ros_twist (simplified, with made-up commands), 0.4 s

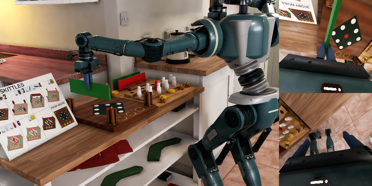R 389 -150 1049, 0 0 -100, 0 -100 0, 110. L 194 748 907, 1 0 -100, 43 -90 1, 7. Base. Camera -1144 1167 1295, 85 -43 -30, -46 -89 -4

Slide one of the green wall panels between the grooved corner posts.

right_twist: {linear: {x: 0.000, y: 0.000, z: 0.000}, angular: {x: 0.00, y: 0.00, z: 0.00}}
right_gripper: {position: 0.110}
left_twist: {linear: {x: -0.013, y: 0.016, z: -0.008}, angular: {x: -0.02, y: 0.01, z: 0.03}}
left_gripper: {position: 0.000}
cmd_vel: {linear: {x: 0.000, y: 0.000}, angular: {z: 0.000}}
